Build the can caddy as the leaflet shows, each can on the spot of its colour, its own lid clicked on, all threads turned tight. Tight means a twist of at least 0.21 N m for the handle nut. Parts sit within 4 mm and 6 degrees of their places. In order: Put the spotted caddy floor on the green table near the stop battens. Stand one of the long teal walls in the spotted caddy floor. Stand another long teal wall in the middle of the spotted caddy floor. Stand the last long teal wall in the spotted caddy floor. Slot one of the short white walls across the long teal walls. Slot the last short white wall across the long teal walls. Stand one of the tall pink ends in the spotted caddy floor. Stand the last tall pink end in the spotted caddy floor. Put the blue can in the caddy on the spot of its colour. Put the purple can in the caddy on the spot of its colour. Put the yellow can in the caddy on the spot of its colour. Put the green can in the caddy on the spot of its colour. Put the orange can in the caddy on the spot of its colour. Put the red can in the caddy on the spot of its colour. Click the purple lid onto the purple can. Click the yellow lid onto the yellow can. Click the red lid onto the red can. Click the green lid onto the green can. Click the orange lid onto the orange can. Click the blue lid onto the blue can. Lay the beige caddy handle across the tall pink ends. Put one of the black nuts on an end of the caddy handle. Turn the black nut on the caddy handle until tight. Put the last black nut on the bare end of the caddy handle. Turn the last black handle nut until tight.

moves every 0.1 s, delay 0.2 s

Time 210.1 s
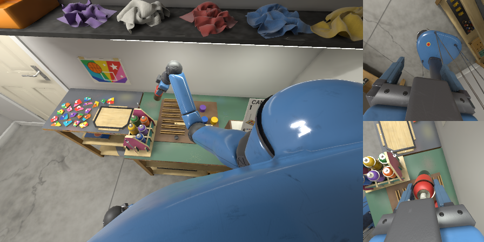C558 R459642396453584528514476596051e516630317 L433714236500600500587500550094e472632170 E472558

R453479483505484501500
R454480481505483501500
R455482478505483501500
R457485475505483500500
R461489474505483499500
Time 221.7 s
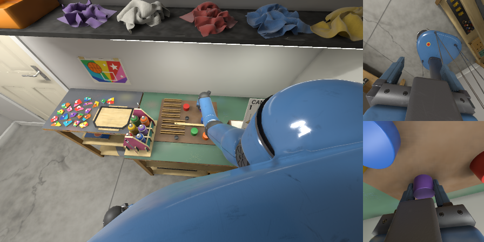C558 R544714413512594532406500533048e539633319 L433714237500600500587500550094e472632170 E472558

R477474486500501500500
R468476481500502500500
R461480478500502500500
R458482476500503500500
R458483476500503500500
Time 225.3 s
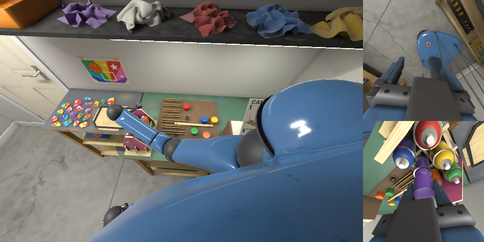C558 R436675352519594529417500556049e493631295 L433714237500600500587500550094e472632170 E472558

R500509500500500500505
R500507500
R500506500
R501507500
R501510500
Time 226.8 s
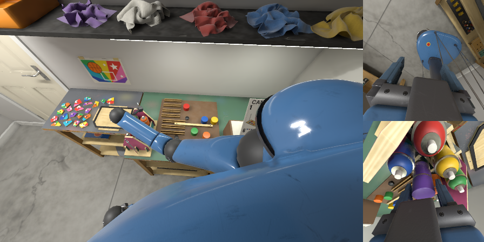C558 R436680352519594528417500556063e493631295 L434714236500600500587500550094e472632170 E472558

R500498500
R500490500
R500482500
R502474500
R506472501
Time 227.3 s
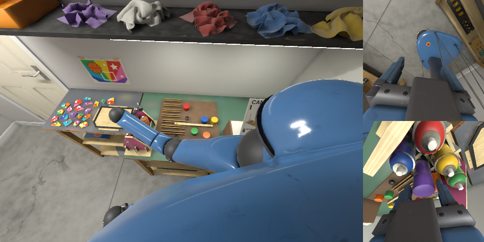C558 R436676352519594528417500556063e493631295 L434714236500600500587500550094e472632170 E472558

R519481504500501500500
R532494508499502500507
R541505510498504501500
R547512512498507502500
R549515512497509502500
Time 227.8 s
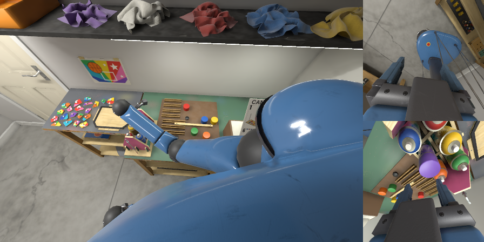C558 R447668355519594527419500558063e497633296 L434714237500600500587500550094e472632170 E472558

R548515511496510502500
R547515510497510502500
R547515510497510503500
R547515511497510503500
R547515512497510503500
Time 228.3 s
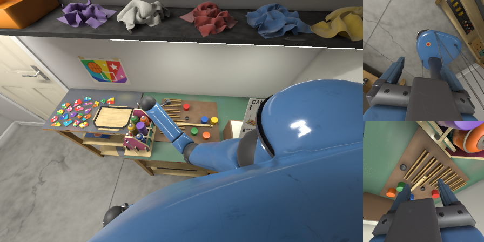C558 R473677361518597518430500572070e513641294 L433714237500600500587500550094e472632170 E472558

R547515511497510503500
R547515511498510503500
R547514511498510503500
R547514511498510503500
R547515511498510503500
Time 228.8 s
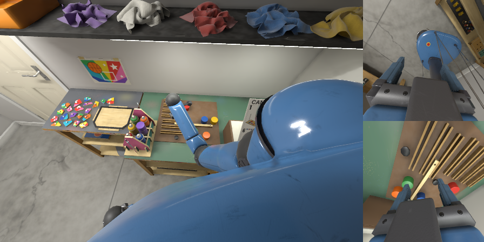C558 R502686367514599508447500585070e528645292 L433714237500600500587500550094e472632170 E472558

R547515511498511504500
R547514512499511504500
R547514512499510504500
R546514512499510504500
R546514512499510503500
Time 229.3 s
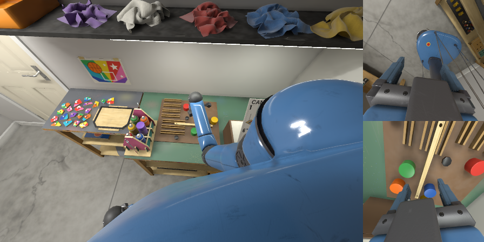C558 R529694374507600503466500594070e537646294 L433714237500600500587500550094e472632170 E472558

R546514512499509503500
R546514512499507503500
R543513511500505502500
R538511509500503501500
R528508507500502500500
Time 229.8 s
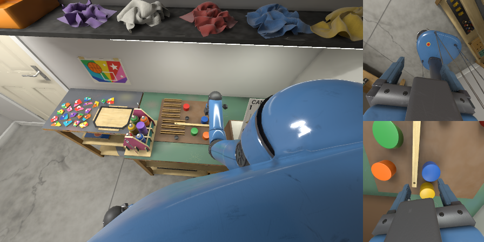C558 R552702379501600500480500598070e543644299 L433714237500600500587500550094e472632170 E472558

R518505505
R509502502
hold
hold
hold
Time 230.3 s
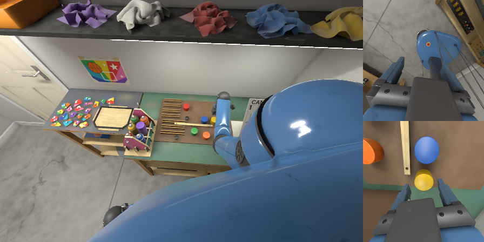C558 R564705382500600500482500598070e548641304 L433714236500600500587500550094e472632170 E472558

R499505500
R498511500
R498516500
R499518500
R500516500
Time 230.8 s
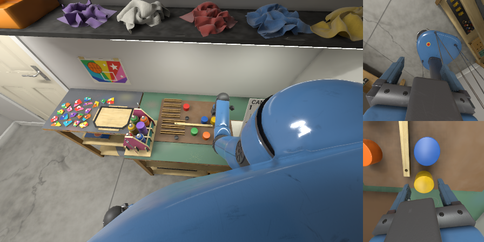C558 R563709382500600500482500598070e548641304 L433714237500600500587500550094e472632170 E472558

R500512500
R500506499
hold
hold
R500500500500500500476
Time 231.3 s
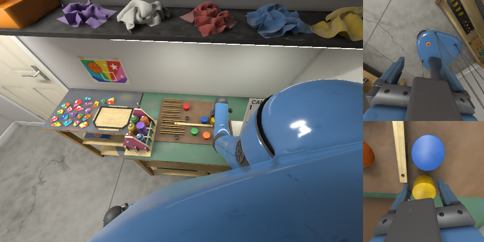C558 R563715382500600500482500598070e548641305 L433714236500600500587500550094e472632170 E472558

hold
hold
hold
hold
hold
hold
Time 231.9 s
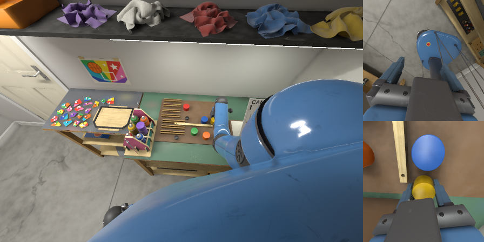C558 R563715382500600500482500598049e548641305 L433714237500600500587500550094e472632170 E472558

R500499500500500500497
hold
R500500500
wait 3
R500490500
R498480499
R493470498500501500500
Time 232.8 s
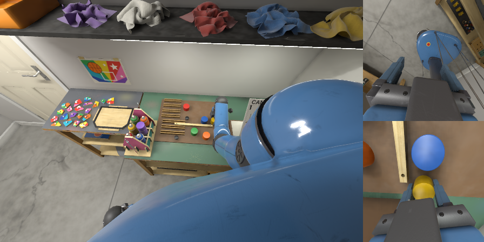C558 R563715382500600500482500598049e548641305 L433714236500600500587500550094e472632170 E472558

R485463497501502500500
R475462496503504500500
R466465493504507500500
R459470492504509501500
R455475492505510502500
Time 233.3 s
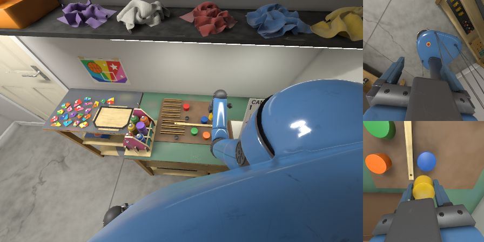C558 R555696381501600504487496599049e545643300 L433714237500600500587500550094e472632170 E472558

R453480491505511502500
R451483491504511503500
R451486491503511504500
R450488490503511504500
R449489490502511504500
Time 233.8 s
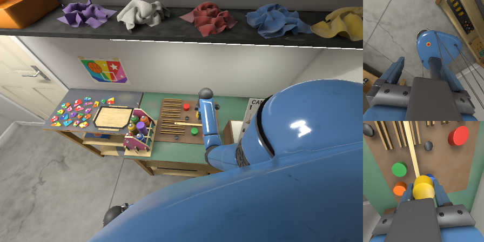C558 R529684376499599513507487599048e539646292 L433714237500600500587500550094e472632170 E472558

R450490490500511504500
R450490490499511504500
R449490489498511504500
R449491489498512504500
R450491490498511504500
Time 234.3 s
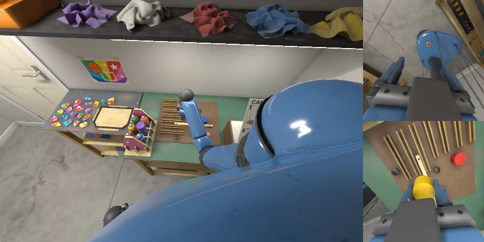C558 R501678370495599515529487595048e532646291 L433714237500600500587500550094e472632170 E472558

R450490489498511504500
R450490489498511504500
R450491489497511502500
R451490489496511501500
R451490488495511500500
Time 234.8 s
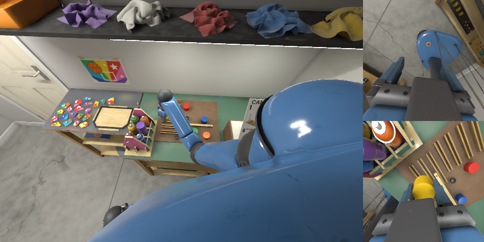C558 R472673364492599512550493586048e521643295 L433714237500600500587500550094e472632170 E472558

R451490488495511499500
R451490488495511499500
R451490488495511498500
R451490488496510498500
R452492489497508498500
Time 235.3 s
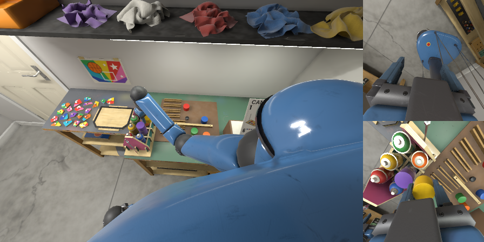C558 R445668358496600505568499574048e504634302 L433714236500600500587500550094e472632170 E472558

R456498490498505498500
R462505491498503499500
R475511494
R489513498
R497509500
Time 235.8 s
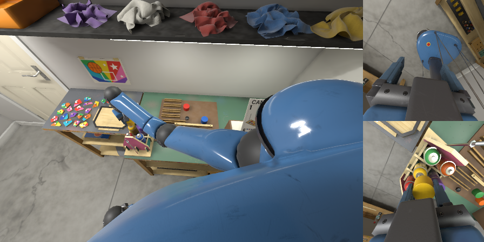C558 R420668353501600499576500565048e485618307 L434714237500600500587500550094e472632170 E472558

R500502500
hold
hold
R500505501
R500510501
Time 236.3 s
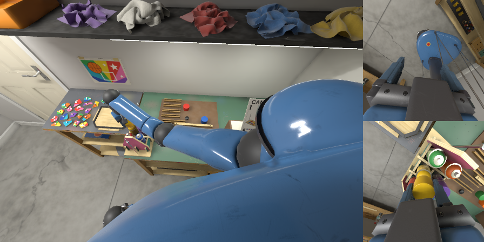C558 R419670352500600500576500566048e484617307 L433714237500600500587500550094e472632170 E472558

R500514500
R501515500
R501514500
R500512500501501500505
R500509500
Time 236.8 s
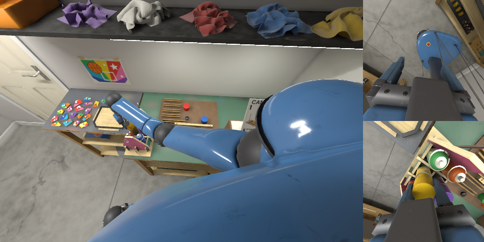C558 R419678352500600499576500566050e484618307 L433714236500600500587500550094e472632170 E472558

R500507500500500500500
R500506500
R500507500
R500510499
R500512499
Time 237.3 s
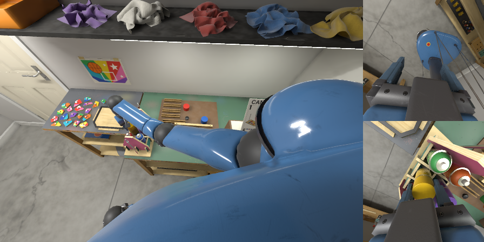C558 R418681353500600500576500565051e483617307 L433714237500600500587500550094e471632171 E472558

hold
hold
R501506500
R501501499499500500512
R500500499
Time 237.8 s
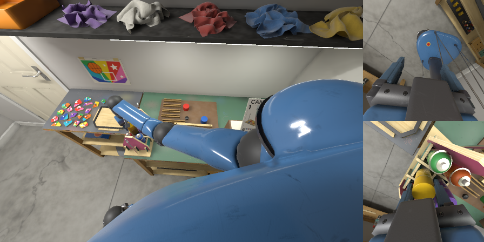C558 R418681353500600500576500565051e483617308 L433714237500600500587500550094e471632171 E472558

hold
hold
R500497500
R500490500
R501482500
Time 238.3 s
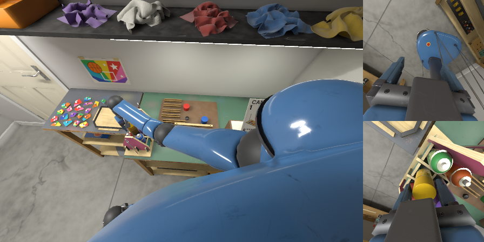C558 R419681352500600500576500565063e484617307 L434714237500600500587500550094e472632170 E472558

R502473501
R506467502
R517472506501500500500
R530482510502501501507
R540494514502502502500
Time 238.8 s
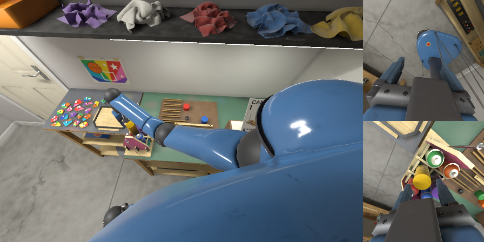C558 R421667353499600500576500565063e485618307 L434714236500600500587500550094e472632170 E472558

R545504517502503502500
R546511518503504502500
R546515518504504502500
R544516519504503502500
R543516520504503502500
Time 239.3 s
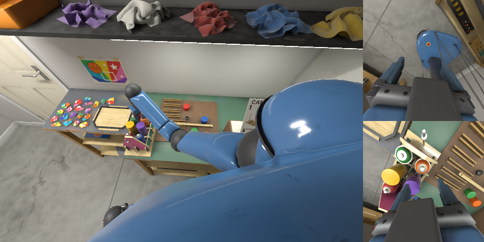C558 R446669363495600506580500560070e503632304 L433714236500600500587500550094e472632170 E472558

R542516522504504503500
R541516524504504503500
R540516526504504502500
R539516528504504502500
R538516530504504502500
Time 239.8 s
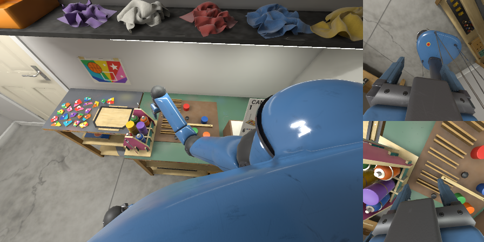C558 R470678376490599514584500555070e517639302 L433714237500600500587500550094e472632170 E472558

R536516532504504502500
R534516533505503502500
R533515535505503502500
R532515536504504502500
R532515537504504502500
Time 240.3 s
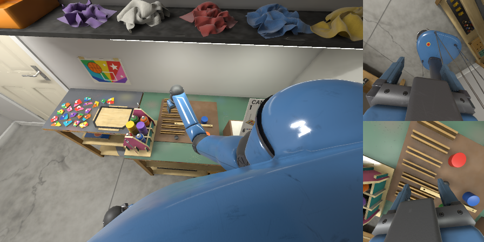C558 R488686391488597522587500550070e524640305 L433714237500600500587500550094e472632170 E472558

R531516537505504502500
R529518536504503502500
R525520531503502501500
R520522524
R511521514501501500500
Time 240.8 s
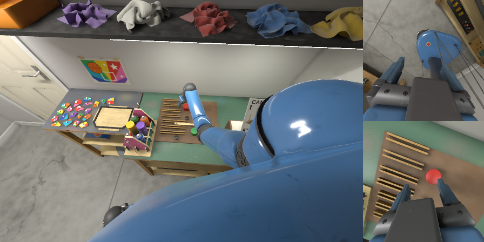C558 R506696412486595529590500544070e530635315 L433714237500600500587500550094e472632170 E472558

R504515506
R501508502
hold
hold
R498505499
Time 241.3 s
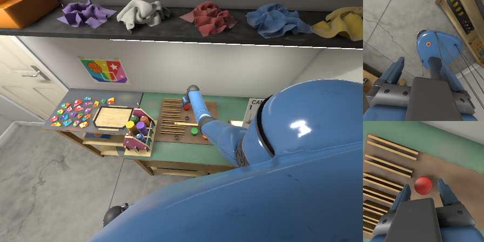C558 R510704417486594531591500543070e532630323 L434714236500600500587500550094e472632170 E472558

R497512499
R498517500
R499520500
R500518500
R500512500501500501500
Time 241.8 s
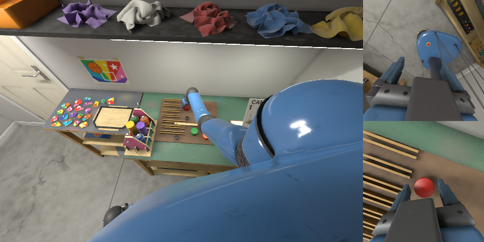C558 R510710417486594531591500543070e531628324 L433714237500600500587500550094e472632170 E472558

R501506500
R501501500500500500500
R500499500
R499500499500500500476
hold
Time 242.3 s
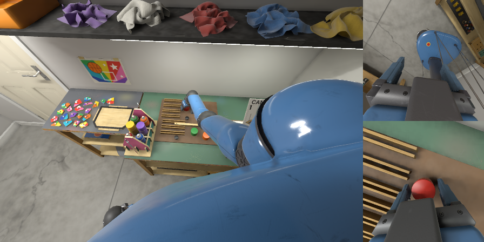C558 R510715417485594531590500543070e530625328 L433714237500600500587500550094e472632170 E472558

hold
hold
hold
hold
hold
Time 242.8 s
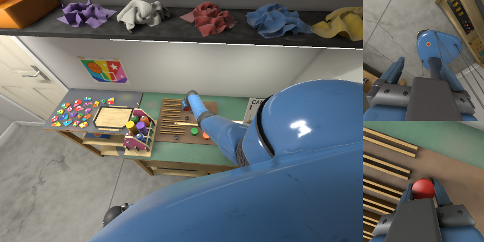C558 R509715417485594531590500543049e530625327 L433714236500600500587500550094e472632170 E472558

hold
R500491500500500500497
R499480499
R493471493
R485465486
R477464479
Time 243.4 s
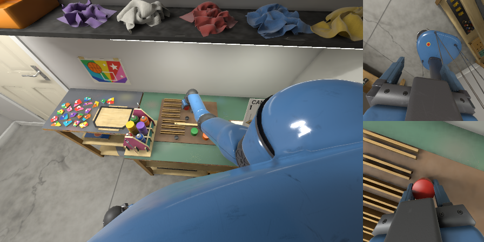C558 R509711417485594531591500542048e531628324 L433714236500600500587500550094e472632170 E472558

R470468474
R466473470
R464477469
R463480468
R462482467
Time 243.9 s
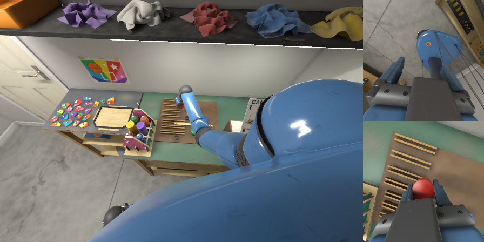C558 R496692405485594532591500542048e528638310 L433714237500600500587500550094e472632170 E472558

R462482468
R463482468
R463482467
R463483467
R463482468
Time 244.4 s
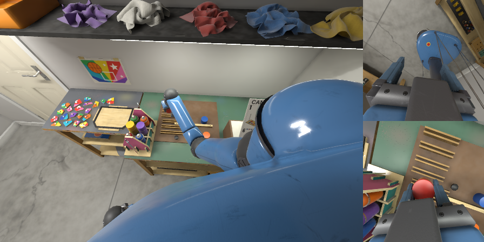C558 R473680385485594532591500543048e521642299 L433714237500600500587500550094e472632170 E472558

R463482468
R462482468
R462481468
R463481468
R463482468499499500500
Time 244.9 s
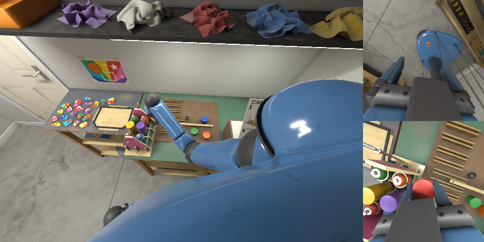C558 R454671369485594532590500543048e514641295 L433714237500600500587500550094e472632170 E472558

R463484468
R463486467
R461490466
R462496467
R468507472
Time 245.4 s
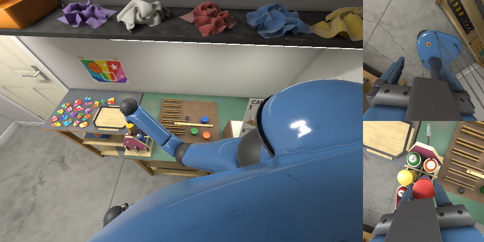C558 R431661349485594531590500543048e500636291 L433714236500600500587500550094e472632170 E472558

R476517479
R486520488
R495517495
R499510499
hold
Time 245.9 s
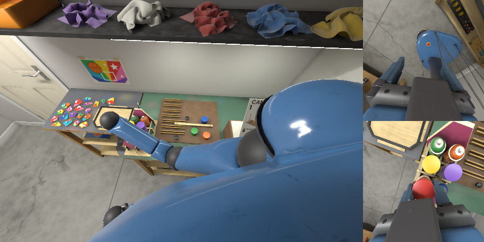C558 R417668338486594531590500543048e496635287 L434714237500600500587500550094e472632170 E472558

hold
hold
R500505500
R500511500501500500500
R501515500
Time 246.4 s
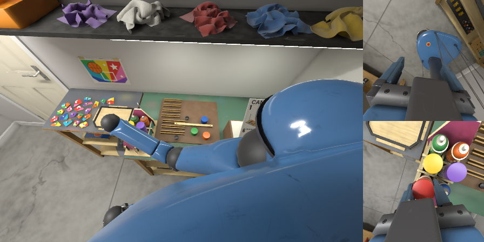C558 R417670337485594531590500543048e496635287 L433714237500600500587500550094e472632170 E472558

R501516500
R500514500
R500511500
R500509500
R500507500
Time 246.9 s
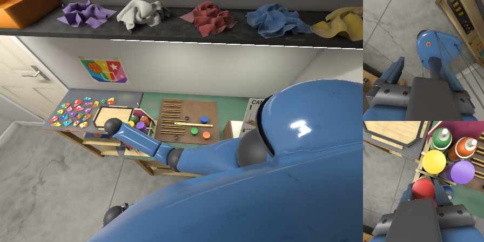C558 R417678337485594531590500543050e497636286 L433714237500600500587500550094e472632170 E472558

R500506500500500500505
R500507499
R500510499
R501512500
R501512500
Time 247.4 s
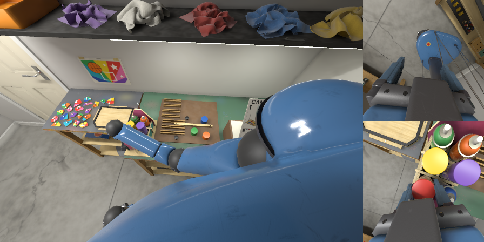C558 R416680338485593532590500543051e497636287 L433714237500600500587500550094e471632171 E472558

R500512500
hold
R501512499
hold
hold
R500506499
